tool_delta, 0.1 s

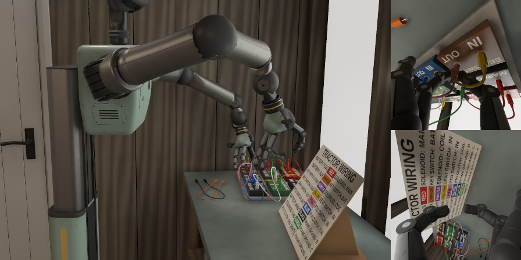R 287 311 1244, 37 93 6, -90 37 -24, 22, tips 0 -20 129, 23 102 129, 0 19 131, -23 102 129. L 256 533 1928, 21 91 -36, 68 12 72, 4, tips 0 11 144, 23 -78 145, 0 -10 147, -23 -78 145. Base. Camera 606, 0 19 98, 100 -1 0

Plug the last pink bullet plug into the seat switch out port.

R499500500500500500501t500499500i500500500m500500500r500500501 L506500509500501500496t500472484i500500500m500540471r500500500
